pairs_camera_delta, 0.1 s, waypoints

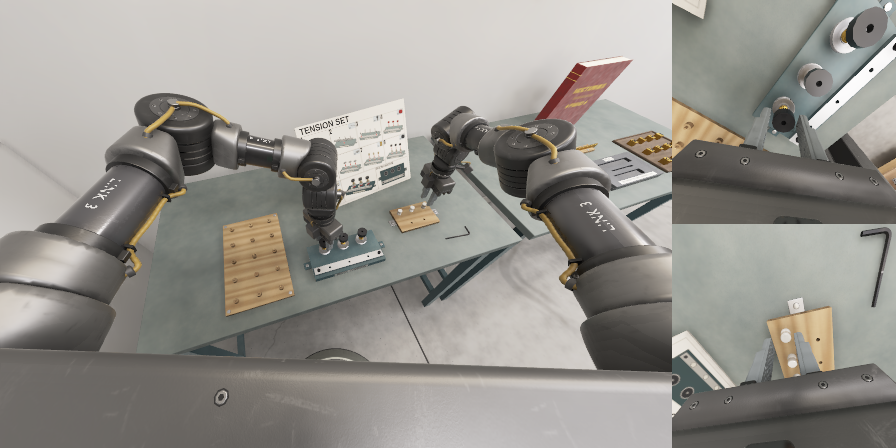R 327 -91 802, 0 59 81, 30 77 -56, 29. L -36 53 672, 0 58 81, 68 60 -43, 37. Base. Camera 653, 0 -59 -81

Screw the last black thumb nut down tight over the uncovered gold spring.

R: position x=+0 y=+0 z=+0 rotation rx=+0.3 ry=+0.5 rz=+0.1 | L: position x=+0 y=+0 z=+1 rotation rx=+0.0 ry=+0.3 rz=+0.3 grip=-37 | base forward=+0 left=+0 turn_left=+0.0
